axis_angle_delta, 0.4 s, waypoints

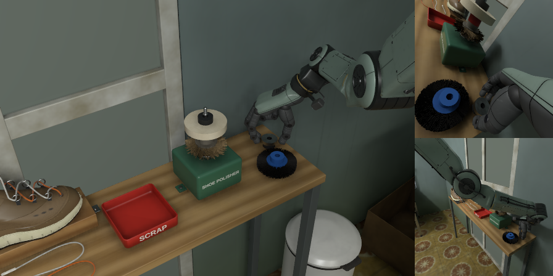R 641 -197 32, 0 0 -100, 75 66 0, 48, tips 19 22 149, 31 89 150, 8 90 150, -13 49 71. Camera -111 525 827, 65 -45 -61, -58 -82 -2

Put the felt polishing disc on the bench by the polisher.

position: 0.0 0.2 2.4; rotation: 0.68 -0.67 -0.29 0.2; gripper: 4.9; thumb: 0.0 -0.1 0.0; index: 0.0 0.0 0.0; middle: 0.0 0.0 0.0; ring: 0.0 -0.1 0.7
